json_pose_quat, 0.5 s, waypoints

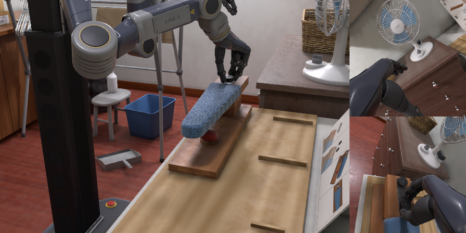R 461 -22 144, 0 0 -100, 51 86 0, 22, tips 14 28 124, 24 64 125, 6 65 126, -10 41 58, -21 41 53. L 323 357 243, 34 0 -94, -94 0 -34, 96, tips 15 12 123, 21 -106 124, 4 -106 125, -13 -107 122, -28 -104 102. Base. Camera 705 -1077 477, -33 86 -39, 93 36 -1
{"right": {"position": [0.461, -0.022, 0.144], "rotation": [0.001, 0.265, 0.964, -0.001], "gripper": 0.022, "thumb": [0.014, 0.028, 0.124], "index": [0.024, 0.064, 0.125], "middle": [0.006, 0.065, 0.126], "ring": [-0.010, 0.041, 0.058], "little": [-0.021, 0.041, 0.053]}, "left": {"position": [0.323, 0.357, 0.243], "rotation": [0.123, -0.695, 0.698, -0.120], "gripper": 0.096, "thumb": [0.015, 0.012, 0.123], "index": [0.021, -0.106, 0.124], "middle": [0.004, -0.106, 0.125], "ring": [-0.013, -0.107, 0.122], "little": [-0.028, -0.104, 0.102]}, "base": [0.000, 0.000, 0.000]}

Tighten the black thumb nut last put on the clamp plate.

{"right": {"position": [0.461, -0.022, 0.145], "rotation": [0.001, 0.712, 0.702, -0.002], "gripper": 0.007, "thumb": [0.018, 0.040, 0.121], "index": [0.023, 0.058, 0.124], "middle": [0.006, 0.059, 0.123], "ring": [-0.010, 0.041, 0.057], "little": [-0.021, 0.042, 0.051]}, "left": {"rotation": [0.124, -0.695, 0.697, -0.121]}}
